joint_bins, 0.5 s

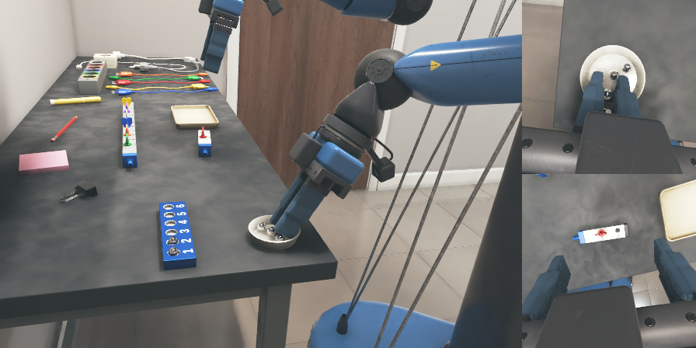R joints 0 0 112 1 -96 -4, 485 -214 915, 27 2 -96, 7 -100 0, 94. L joints -29 -20 98 -26 -56 43, 381 141 763, 52 14 -85, 9 -99 -10, 15. Torso joints 745. Camera 478 622 1049, -11 -91 -40, -99 10 6

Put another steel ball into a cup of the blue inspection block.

128 128 128 128 128 128 255 128 128 129 128 128 128 23 128
